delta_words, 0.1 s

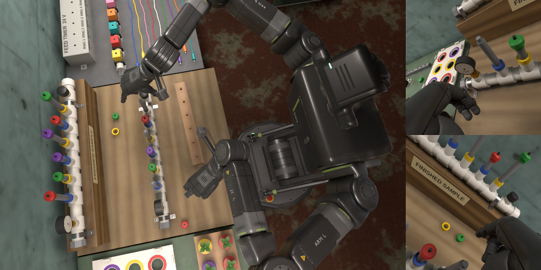R -202 813 362, 0 100 0, -98 0 -18, 70, tips 15 -11 123, 16 105 124, 6 44 78, -10 41 66, -22 39 59. L -10 880 93, 0 100 0, 75 0 66, 40, tips 15 -19 124, 24 -74 125, 6 -75 126, -10 -40 66, -21 -39 59. Base. Camera 991, 0 96 28, 100 0 0

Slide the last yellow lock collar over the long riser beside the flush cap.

R right 0 open 1t500500500i499499500m500499496r500500499l501500499 L right 0 open 1t500500500i500500500m500500500r500500500l500500500 B500500500
